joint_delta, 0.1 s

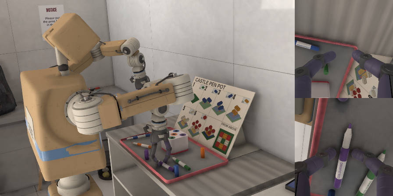R joints 100 8 -102 103 -77 4 169, 346 -98 822, 0 0 -100, 96 27 0, 25, tips 0 -21 146, 0 20 146. L joints 116 33 -101 91 -84 9 -13, 481 271 956, 22 0 -98, 92 32 20, 25, tips 0 21 146, 0 -20 146. Torso joints 427. Base. Camera -198 -1173 1439, 41 87 -27, 89 -44 -7

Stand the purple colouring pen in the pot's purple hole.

R499500499499501499500499t500502500i500498500 L500500500500500500500500t500500500i500500500 B500500500
